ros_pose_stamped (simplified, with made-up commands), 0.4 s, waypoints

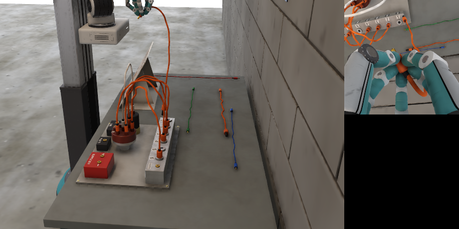R 349 -395 542, 16 -4 -99, 90 41 13, 16, tips 0 -17 144, 12 -3 146, 10 12 145, -9 13 145, -12 -2 146. Base. Camera 635 -2005 832, -9 90 -42, 100 10 0
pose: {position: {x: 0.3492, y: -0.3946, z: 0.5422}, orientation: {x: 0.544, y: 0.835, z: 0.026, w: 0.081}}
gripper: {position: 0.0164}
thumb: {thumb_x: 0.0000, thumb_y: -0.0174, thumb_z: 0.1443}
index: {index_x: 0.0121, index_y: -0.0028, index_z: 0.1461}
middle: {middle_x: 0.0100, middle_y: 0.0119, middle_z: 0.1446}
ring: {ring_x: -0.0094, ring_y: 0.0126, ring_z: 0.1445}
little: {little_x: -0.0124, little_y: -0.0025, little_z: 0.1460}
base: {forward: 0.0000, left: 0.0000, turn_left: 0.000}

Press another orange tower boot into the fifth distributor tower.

pose: {position: {x: 0.2180, y: -0.3665, z: 0.5055}, orientation: {x: 0.458, y: 0.889, z: -0.002, w: 0.000}}
gripper: {position: 0.0014}
thumb: {thumb_x: 0.0000, thumb_y: -0.0138, thumb_z: 0.1428}
index: {index_x: -0.0120, index_y: 0.0061, index_z: 0.1271}
middle: {middle_x: -0.0090, middle_y: -0.0012, middle_z: 0.1306}
ring: {ring_x: 0.0104, ring_y: -0.0006, ring_z: 0.1295}
little: {little_x: 0.0111, little_y: 0.0090, little_z: 0.1275}
base: {forward: 0.0000, left: 0.0002, turn_left: 0.000}
